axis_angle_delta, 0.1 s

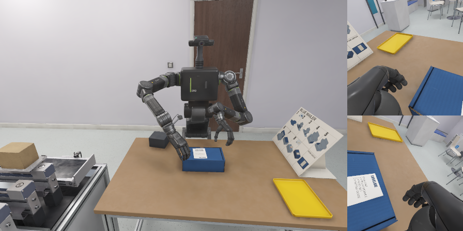R 595 -118 122, -9 10 -99, 72 69 0, 63, tips 15 8 125, 21 86 125, 4 86 126, -12 86 122, -27 88 109. L 456 122 122, 33 -26 -91, -62 -78 0, 63, tips 15 -8 124, 21 -86 125, 4 -86 125, -13 -87 122, -27 -89 109. Base. Camera 1514 -89 727, -92 -7 -37, -7 100 -3

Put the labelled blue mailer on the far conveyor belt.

right position: -0.3 0.2 -3.3; rotation: 0.19 0.98 -0.08 0.1; gripper: 6.3; thumb: 0.0 0.0 0.0; index: 0.0 0.0 0.0; middle: 0.0 0.0 0.0; ring: 0.0 0.0 0.0; little: 0.0 0.0 0.0
left position: 0.0 -0.1 -3.3; gripper: 6.3; thumb: 0.0 0.0 0.0; index: 0.0 0.0 0.0; ring: 0.0 0.0 0.0; little: 0.0 0.0 0.0
base: 0.0 0.0 0.0
